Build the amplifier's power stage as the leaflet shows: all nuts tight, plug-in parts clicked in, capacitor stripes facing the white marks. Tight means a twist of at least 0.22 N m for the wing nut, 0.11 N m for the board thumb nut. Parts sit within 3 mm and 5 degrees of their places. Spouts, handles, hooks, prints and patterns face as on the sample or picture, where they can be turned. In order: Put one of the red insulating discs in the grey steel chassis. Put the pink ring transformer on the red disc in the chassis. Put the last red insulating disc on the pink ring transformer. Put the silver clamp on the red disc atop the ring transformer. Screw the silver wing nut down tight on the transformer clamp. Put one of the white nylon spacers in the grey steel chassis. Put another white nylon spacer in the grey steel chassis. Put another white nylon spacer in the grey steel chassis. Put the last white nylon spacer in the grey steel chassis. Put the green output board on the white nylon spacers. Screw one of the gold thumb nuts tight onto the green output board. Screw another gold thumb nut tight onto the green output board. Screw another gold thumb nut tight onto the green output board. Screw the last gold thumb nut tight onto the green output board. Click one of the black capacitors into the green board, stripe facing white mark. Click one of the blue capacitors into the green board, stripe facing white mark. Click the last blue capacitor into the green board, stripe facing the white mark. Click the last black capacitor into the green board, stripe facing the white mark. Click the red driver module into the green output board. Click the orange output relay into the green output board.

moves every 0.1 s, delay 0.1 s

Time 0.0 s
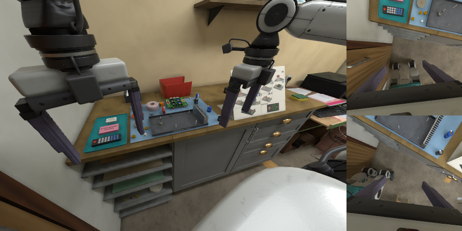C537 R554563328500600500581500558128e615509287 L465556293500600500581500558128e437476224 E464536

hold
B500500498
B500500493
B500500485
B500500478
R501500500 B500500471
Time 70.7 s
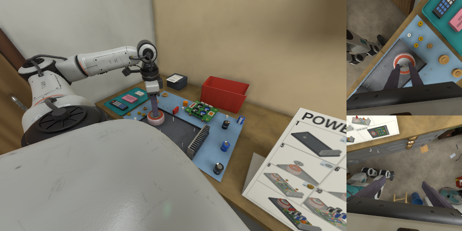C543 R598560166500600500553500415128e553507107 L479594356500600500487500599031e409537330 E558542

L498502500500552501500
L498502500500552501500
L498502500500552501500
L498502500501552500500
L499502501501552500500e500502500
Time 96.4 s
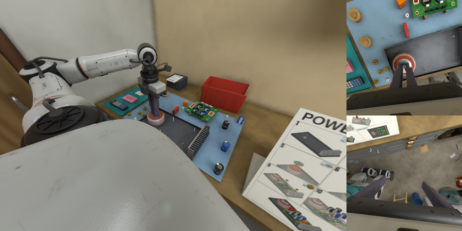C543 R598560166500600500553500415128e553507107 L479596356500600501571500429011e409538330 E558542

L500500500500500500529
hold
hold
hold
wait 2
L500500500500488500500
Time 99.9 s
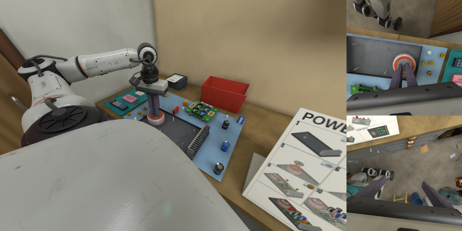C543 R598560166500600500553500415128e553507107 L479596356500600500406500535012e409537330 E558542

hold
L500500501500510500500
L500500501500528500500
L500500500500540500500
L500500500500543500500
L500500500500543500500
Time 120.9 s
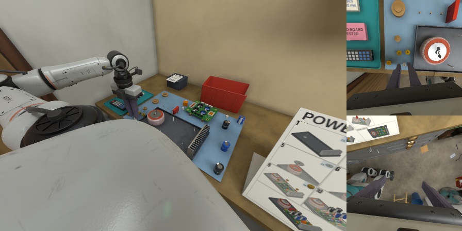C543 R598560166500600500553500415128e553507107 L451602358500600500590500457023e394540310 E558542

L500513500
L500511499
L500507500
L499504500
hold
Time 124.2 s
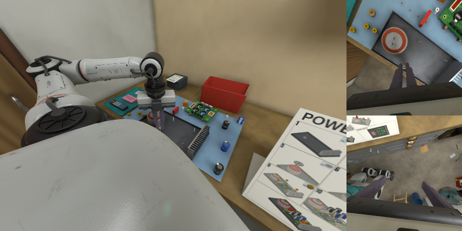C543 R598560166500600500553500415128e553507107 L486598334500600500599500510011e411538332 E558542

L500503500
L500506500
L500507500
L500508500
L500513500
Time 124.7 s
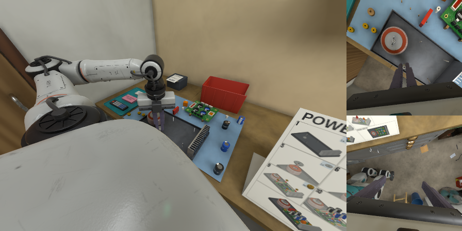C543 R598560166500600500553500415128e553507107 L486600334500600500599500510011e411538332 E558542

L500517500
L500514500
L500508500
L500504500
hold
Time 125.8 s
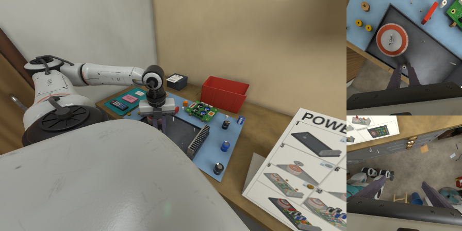C543 R598560166500600500553500415128e553507107 L486607335500600501599500510022e411537332 E558542

hold
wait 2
L500494500
L500488500
L500479500
L501472502
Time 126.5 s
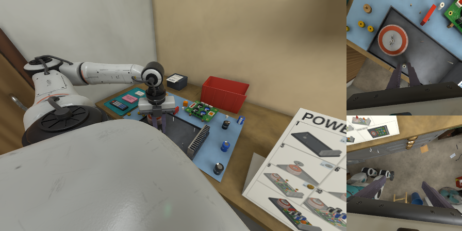C543 R598560166500600500553500415128e553507107 L486604334500600501599500510022e411537332 E558542

L507473511499496500500
L514479522499492500500
L521487534500488500500
L526494541500485500500
L528500544500484500500
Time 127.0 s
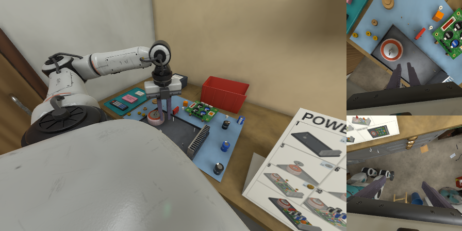C543 R598560166500600500553500415128e553507107 L493592346500600500597500524022e417538338 E558542

L529504545501483500500
L528505545501483500500
L528505545501484500500
Re500500500 L528506544501484500500e535501513
L525507540502485500500
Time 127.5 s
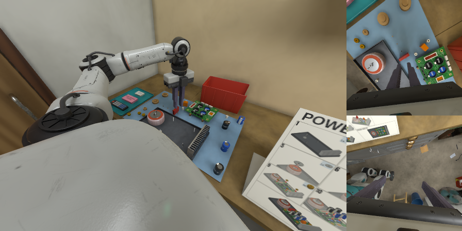C543 R598560166500600500553500415128e553507107 L507594368500600499586501550022e436540348 E558542

L517509528502490500500
L508512514
L502509506502498499500
L501503502501499499500
hold
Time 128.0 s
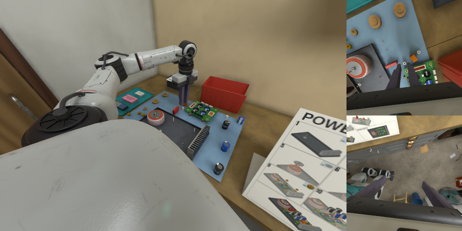C543 R598560166500600500553500415128e553507107 L515598380500600500577500564022e447540351 E558542

hold
L500507500
L500515500
L500520500
L500520500
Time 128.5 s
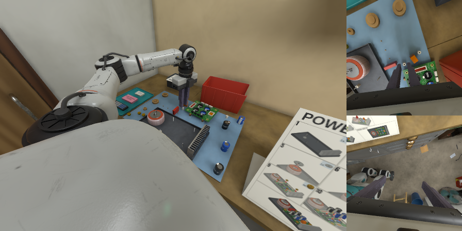C543 R598560166500600500553500415128e553507107 L516603380500600500577500563022e447541351 E558542

L500516500
L500510500
L500505500
hold
hold
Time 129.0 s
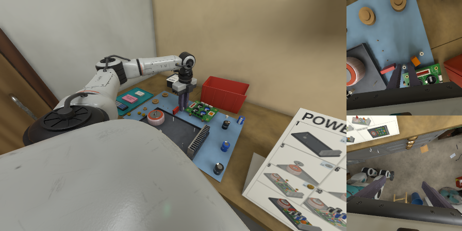C543 R598560166500600500553500415128e553507107 L516609380500600500577500563022e446543351 E558542

L500500501501500500478
hold
L500500500
hold
hold
hold
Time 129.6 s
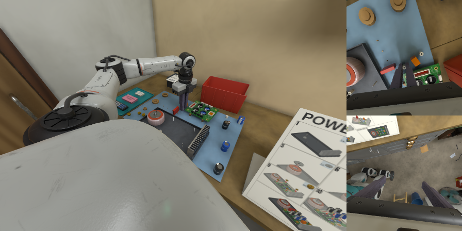C543 R598560166500600500553500415128e553507107 L516609380500600501577499563010e446543351 E558542

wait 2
L500494500
L500486500
L500476500
L499470498499501501500
L494473489499505501500
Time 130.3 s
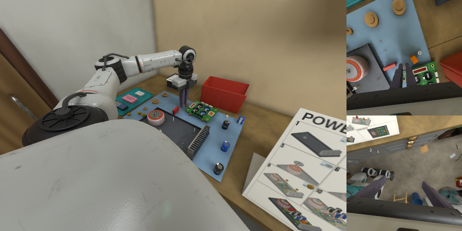C543 R598560166500600500553500415128e553507107 L516601380500600501577499563010e446542351 E558542

L488482478500509500500
L481492467500513500500
L477498460500516500500
L477502458499517500500
L479504461498516501500
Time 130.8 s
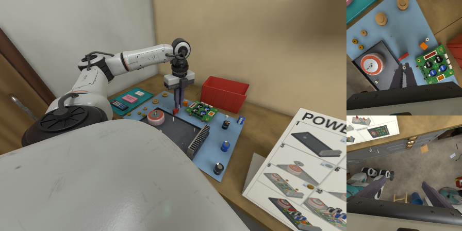C543 R598560166500600500553500415128e553507107 L507594365500600502590499544010e436539348 E558542

L486508474499511501500
L493511488499505500500
L498508496
L499503499
hold
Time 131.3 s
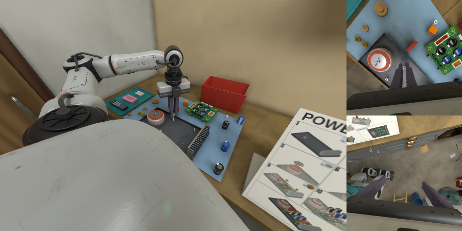C543 R598560166500600500553500415128e553507107 L501598355500600500595500532010e427539344 E558542

hold
L501503500
L501506500
L500507500
L499508500
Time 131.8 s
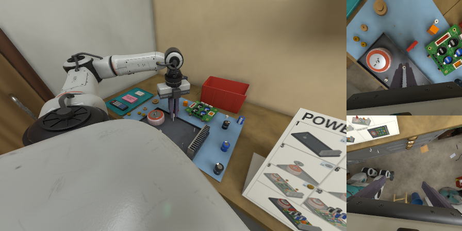C543 R598560166500600500553500415128e553507107 L501600355500600500595500532010e427539344 E558542

L500513500
L500517500
L500514500
L500509500
L500504500
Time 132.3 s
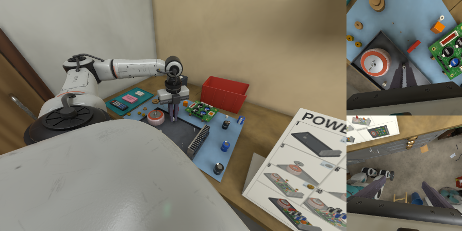C543 R598560166500600500553500415128e553507107 L501606355500600500595500532010e427539344 E558542

hold
hold
L500500500500500500510
L500500500500500500509
hold
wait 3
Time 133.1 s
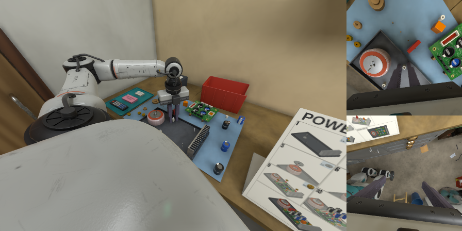C543 R598560166500600500553500415128e553507107 L501607355500600500595500532020e427539344 E558542

hold
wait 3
L500495500
L500488500
L500479500
L501472502500501500500
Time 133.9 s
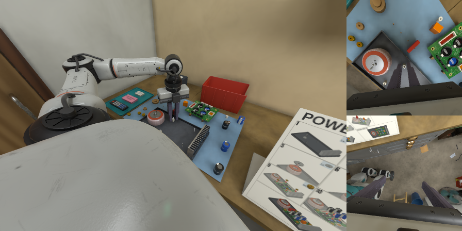C543 R598560166500600500553500415128e553507107 L501604355500600500595500532019e427539343 E558542

L505475510500504500500
L510483520500507500503
L515493532500510501500
L519500540500513501504
Re500500500 L520503542500514500500e528499511
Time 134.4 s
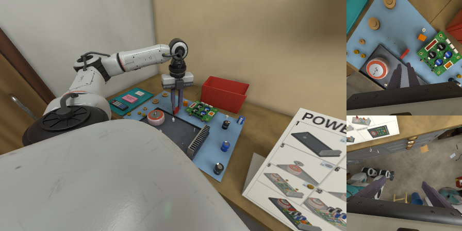C543 R598560166500600500553500415128e553507107 L506594366500600500598500520023e433540347 E558542

L520503542501514500500
L520502543501514500500
L520504543501515500500
L519504541501514499500
L517504536502512499500
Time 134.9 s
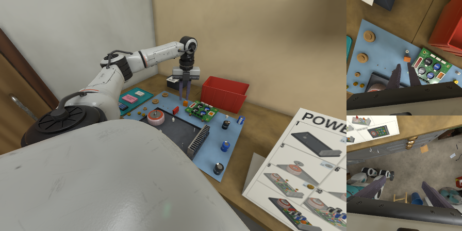C543 R598560166500600500553500415128e553507107 L517596388500600499600500492023e451540352 E558542

L511507524502508500500
L504510512
L501508505501501500500
hold
hold
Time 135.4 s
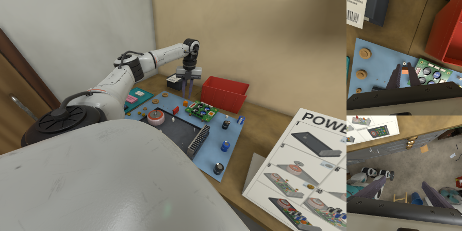C543 R598560166500600500553500415128e553507107 L522599397500600500598500483023e462540353 E558542

hold
L500507500
L500514500
L500518500
L500518500
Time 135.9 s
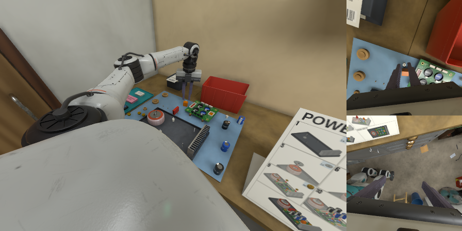C543 R598560166500600500553500415128e553507107 L522603397500600500598500483023e461541353 E558542

L500515500
L500509500
L500505500
hold
hold
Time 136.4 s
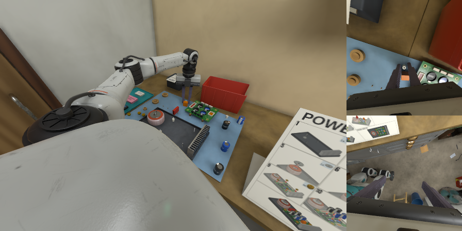C543 R598560166500600500553500415128e553507107 L522609397500600500598500483023e461544353 E558542

L500499500500500500477
hold
hold
hold
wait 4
L500495500
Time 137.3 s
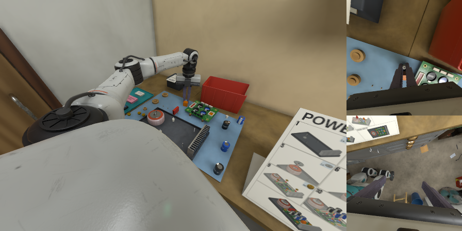C543 R598560166500600500553500415128e553507107 L522609397500600500598500483010e461544353 E558542

L500488500
L500478500
L500472497
L498474485
L496482471
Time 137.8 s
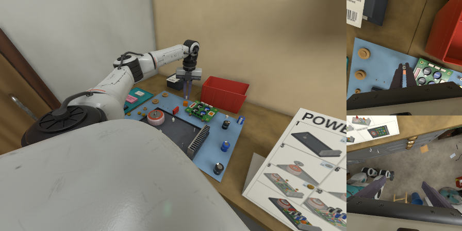C543 R598560166500600500553500415128e553507107 L522599396500600500598500483010e461541353 E558542

L494491458
L493497449
L493500446
L493500445
L493501444499499500500
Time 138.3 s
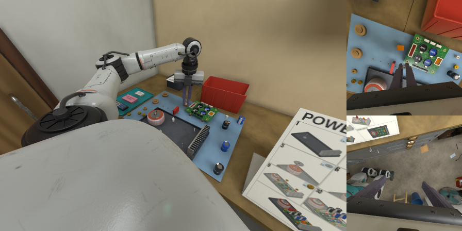C543 R598560166500600500553500415128e553507107 L518595374500600502598500483010e448540351 E558542

L493501444
L493500445
L493500445
L493500444
Re500501500 L493500445e501496500
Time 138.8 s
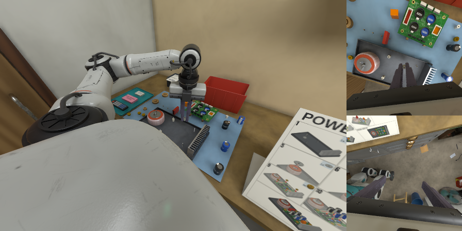C543 R598560166500600500553500415128e553507107 L514595341500600502599500483010e440540349 E558542

L494500446
L494501450498499500500
L496507466
L498512483
L500509493
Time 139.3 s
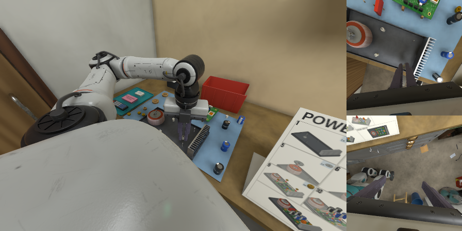C543 R598560166500600500553500415128e553507107 L510596317500600501599500484010e443539350 E558542

hold
hold
hold
L500503501
L500506501
L500507500
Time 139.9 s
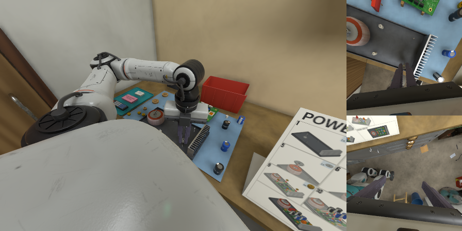C543 R598560166500600500553500415128e553507107 L510598316500600500599500484010e444540350 E558542

L500508499
L500513500
L500517500
L500514500
L500509500
